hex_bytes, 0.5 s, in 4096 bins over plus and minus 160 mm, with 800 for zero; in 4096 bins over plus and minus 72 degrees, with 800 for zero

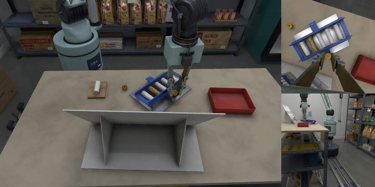R 154 575 596, 0 100 0, 98 0 17, 27. Base. Camera 1495, 0 71 70, 100 -1 0

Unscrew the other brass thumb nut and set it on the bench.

8028007FC7FF7FF597E72800800800
